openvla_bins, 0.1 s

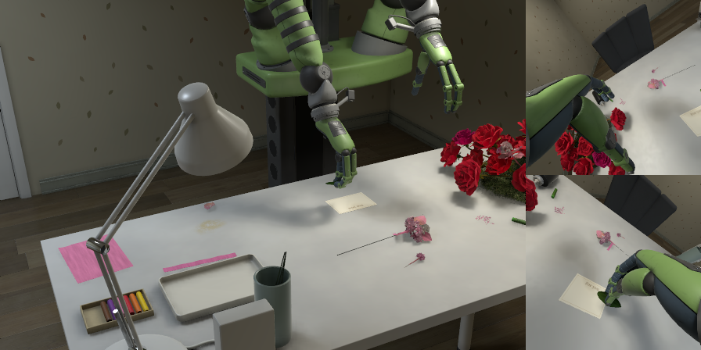R 181 11 1590, 0 85 52, 40 48 -78, 0, tips 14 36 146, 23 51 143, 6 50 144. L 404 -182 1585, 4 90 44, -40 -38 83, 118, tips 15 27 141, 23 -110 144, 6 -110 144. Camera 776, -4 -90 -43

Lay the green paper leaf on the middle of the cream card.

134 132 131 128 128 128 0 128 128 128 128 128 128 128 128 128 128 128 128 128 128 128 255 128 128 128 128 128 128 128 128 128
